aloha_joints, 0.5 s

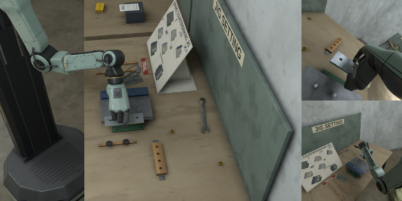R joints -24 10 102 -34 -91 56, 594 115 89, 3 -2 -100, 78 -62 4, 27, tips 22 24 130, 22 87 130, 8 53 77, -13 51 68. Torso joints 746. Base. Camera 1405 -547 1223, -50 51 -70, 71 70 0
[-0.426, 0.167, 1.774, -0.594, -1.580, 0.978, 0.23, 0.022, 0.024, 0.130, 0.022, 0.087, 0.130, 0.008, 0.053, 0.077, -0.013, 0.051, 0.068, 0.746, 0.000, 0.000, 0.000]

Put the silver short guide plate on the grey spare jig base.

[-0.608, 0.123, 1.815, -0.644, -1.682, 1.117, 0.11, 0.023, 0.041, 0.125, 0.025, 0.071, 0.124, 0.008, 0.054, 0.076, -0.013, 0.051, 0.068, 0.747, 0.000, 0.000, 0.000]
